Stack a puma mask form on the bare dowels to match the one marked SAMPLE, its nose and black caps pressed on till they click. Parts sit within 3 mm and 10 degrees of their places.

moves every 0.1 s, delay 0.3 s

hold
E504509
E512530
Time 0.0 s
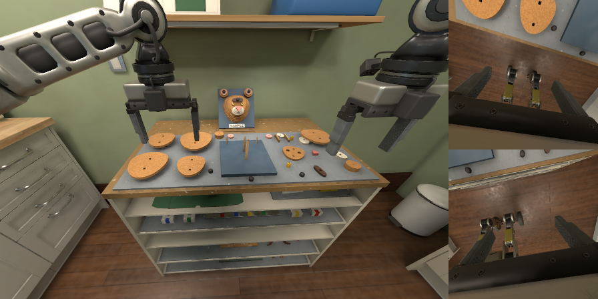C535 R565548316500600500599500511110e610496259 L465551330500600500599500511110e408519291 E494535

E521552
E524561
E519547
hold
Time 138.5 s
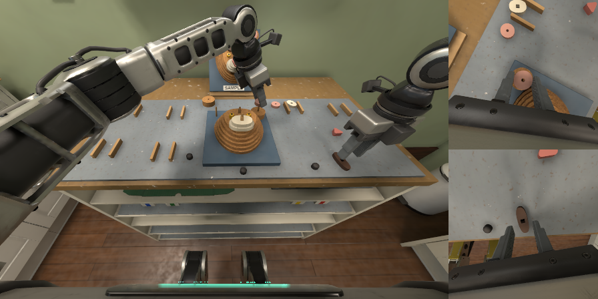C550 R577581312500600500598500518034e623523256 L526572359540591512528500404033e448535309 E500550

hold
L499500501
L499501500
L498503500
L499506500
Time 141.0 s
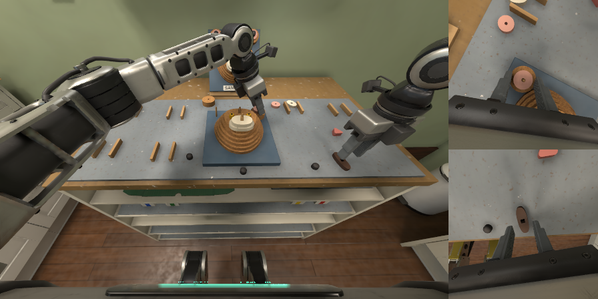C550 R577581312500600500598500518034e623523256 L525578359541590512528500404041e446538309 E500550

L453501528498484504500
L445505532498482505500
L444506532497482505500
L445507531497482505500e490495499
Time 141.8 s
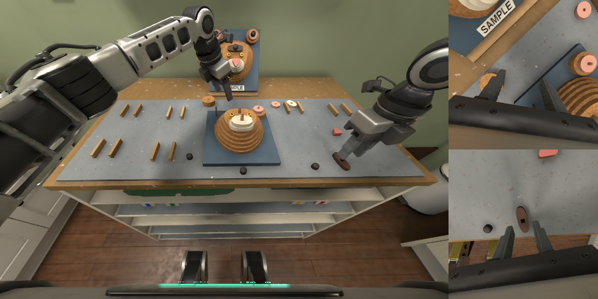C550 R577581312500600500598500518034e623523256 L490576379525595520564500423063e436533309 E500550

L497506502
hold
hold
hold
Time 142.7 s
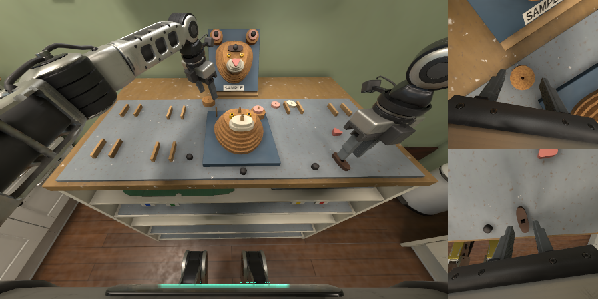C550 R577581312500600500598500518034e623523256 L481580384520596521572500430063e437535309 E500550

L500512499
L500510500
L500506500
L500503500500500500460
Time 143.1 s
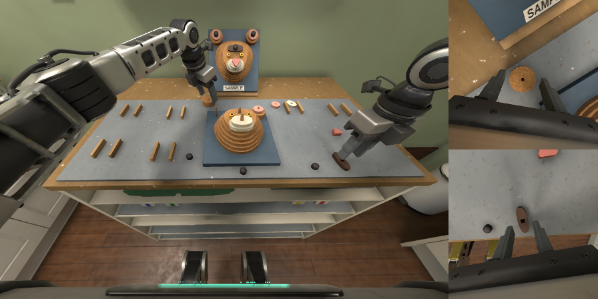C550 R577581312500600500598500518034e623523256 L481585384520596522572501431063e436537309 E500550

L500501500500500500460
L500501500500500500460
L500501500500500500490
L500500500500500500490
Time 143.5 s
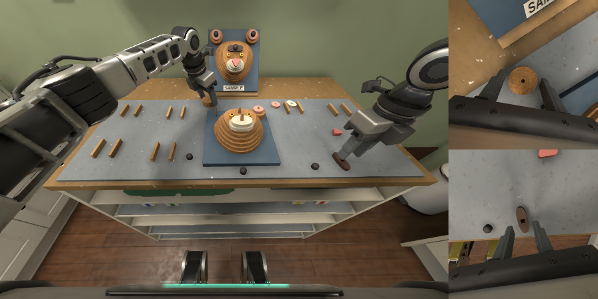C550 R577581312500600500598500518034e623523256 L481587384520596522572501431049e436538309 E500550

L500495500500500500490
L500489499500501500500
L501482496500506500500
L503479492500513500500
L506481486500521500500
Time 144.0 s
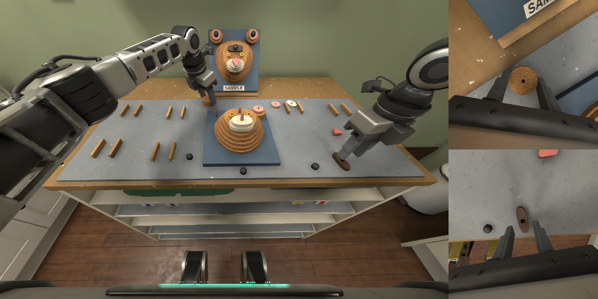C550 R577581312500600500598500518034e623523256 L481585384520596522572501430049e435537309 E500550

L508485480499528500500
L508486478499531500500e494493500
L508487478500532500500
L508487477500533500500
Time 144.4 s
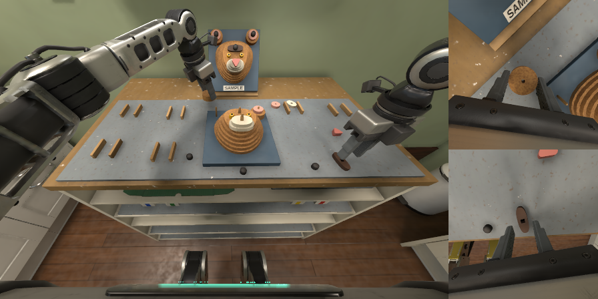C550 R577581312500600500598500518034e623523256 L484577378525596515548501412049e433535309 E500550

L508488476499533500500
L508487477500533500500
L508488477500532500500
L506491479500529501500
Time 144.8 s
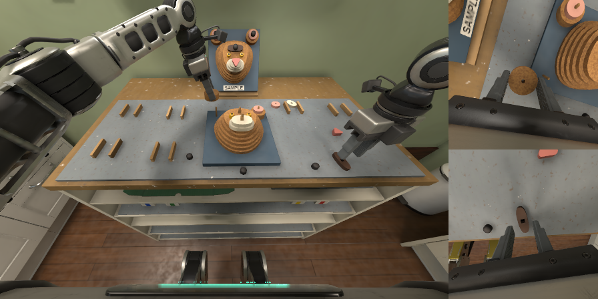C550 R577581312500600500598500518034e623523256 L487571368529596501501500400049e432532309 E500550

L505496483500525501500
L503505489500517500500
L501512494499509500500
L500513498
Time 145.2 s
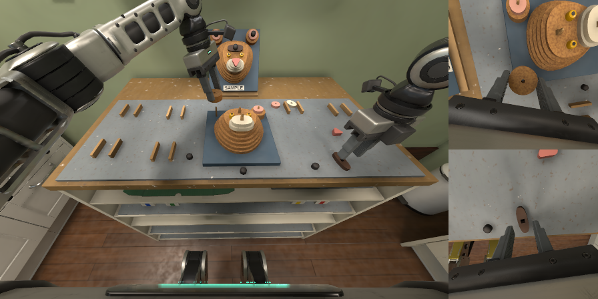C550 R577581312500600500598500518034e623523256 L489567360527596490463501407049e433531309 E500550

L500509500e498501500
L500505500
hold
hold
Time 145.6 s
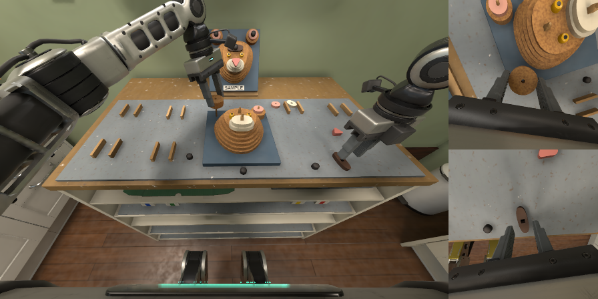C550 R577581312500600500598500518034e623523256 L490572358525596486451500413049e434533309 E500550

hold
R499503501
R499506501 L500501500
R500511501 L501503501
R500514501 L501505501
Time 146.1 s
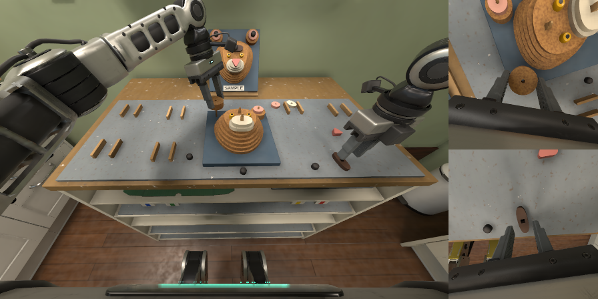C550 R577582312500600500598500518034e623523257 L490572358525596486452500412049e433533309 E500550

R500514501 L501507500
R500512500 L500510500
R500508500 L500514500
R500504500 L500516500
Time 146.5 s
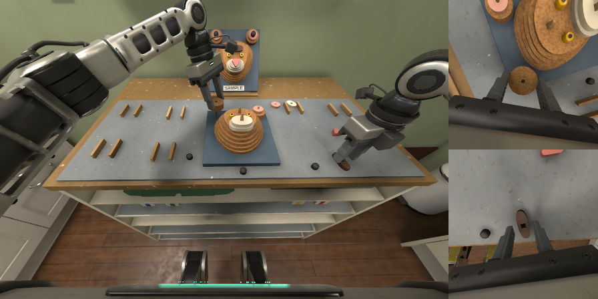C550 R577587312500600500598500518034e623524258 L490574358525596486452500412049e434534309 E500550

L500516500
R500501500 L500514500
L500509500
L500505500
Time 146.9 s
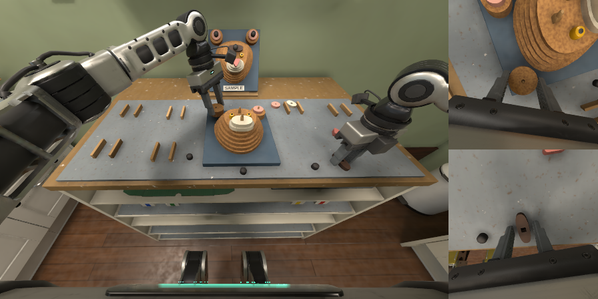C550 R577589312500600500598500518034e623525258 L490581358525596486452500412049e433538309 E500550

hold
hold
L500500500
hold
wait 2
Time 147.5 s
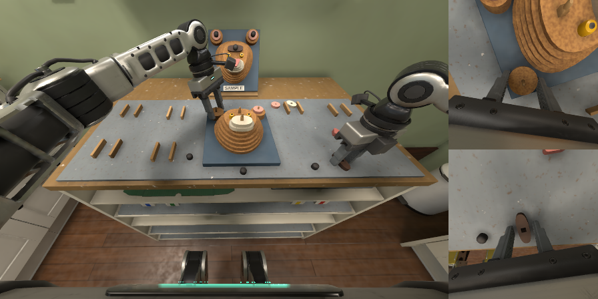C550 R577589312500600500598500518034e623525258 L490583358525596486452500412049e433539309 E500550

R500500500501499500466 L500500500500500500514
L500500500500500500509
R500500500500500500500
hold
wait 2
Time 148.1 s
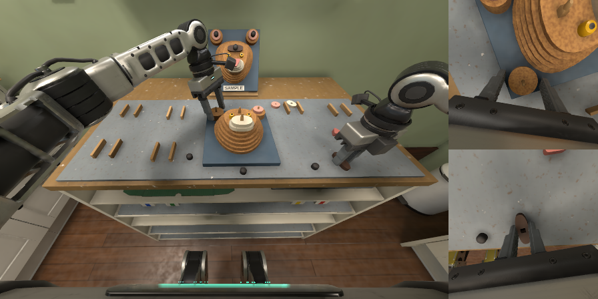C550 R577589312500600501598500519020e623525257 L490583358525596486452500412063e433539309 E500550

hold
hold
R500498500 L500498500
R500494500 L500494500
R498488501500499500500 L500488499
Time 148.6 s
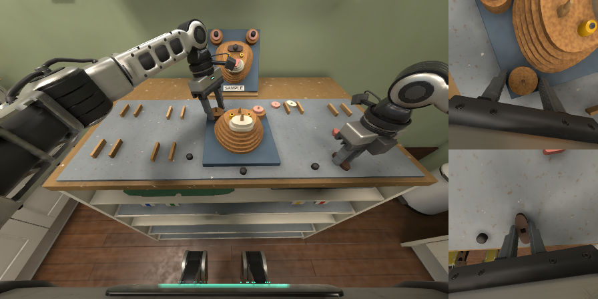C550 R577589312500600500598500519020e623525258 L490583358525596486452500412058e433539309 E500550

R491480504500495500500 L497479496501499501500
R482474508500489500500 L491474490501496502500
R469471513500482500500 L481476478502492504500
R460471518500477500500 L472482467503488506500
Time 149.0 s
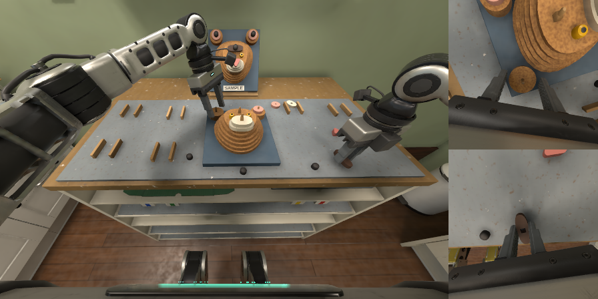C550 R575584313500600500598500522020e622524259 L490578357525596487452500412058e432537309 E500550

R454473521500474500500e472474540 L465486460503485508500e450494485
R451476521500472500500e467475540 L462488456502484509500
R450480522500471500500e464480539 L462488454501484509500
R449483522500471501500e462485536 L463489455501484509500e462488478
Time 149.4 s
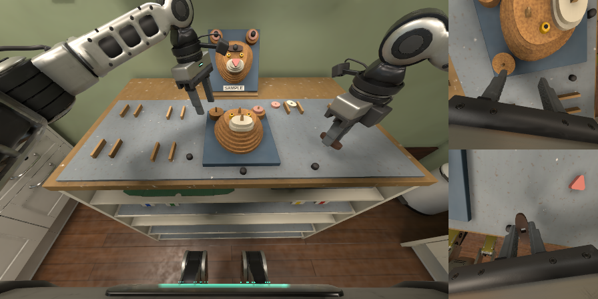C550 R559572320500600500586500552020e614514273 L479569345518598495468501405058e414534304 E500550

R449485523500471501500 L464491457500485509500e466481477
R449487522501470500500 L469494462499487508500
R449491522501470500500 L478498473499491506500
R450495523500471500500 L488503485499495503500
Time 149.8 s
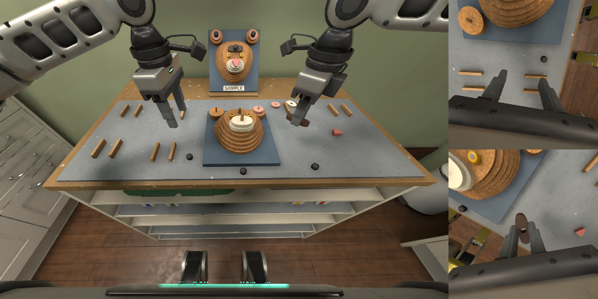C550 R537564330500600500555500583020e597507289 L463564325506600501491501400058e397528295 E500550

R453499522500473500500e454502522 L495504494
R460502518501477501500e461502516 L498504499
R473505513501484501500 L500502500
R486507508501491500500 L501501500
